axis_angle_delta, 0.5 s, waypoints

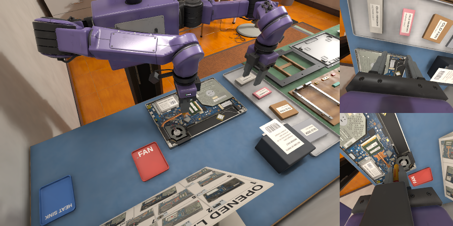R 484 52 931, 0 0 -100, 99 -14 0, 16. L 429 360 921, 0 0 -100, 99 16 0, 50. Base. Camera 846 -97 1390, -60 16 -78, 31 95 -4

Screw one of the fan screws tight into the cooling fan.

right position: -0.1 0.1 -0.5; rotation: 0.00 0.00 -1.00 54.8; gripper: 0.0
left position: 0.0 0.0 0.0
base: 0.0 0.0 0.0
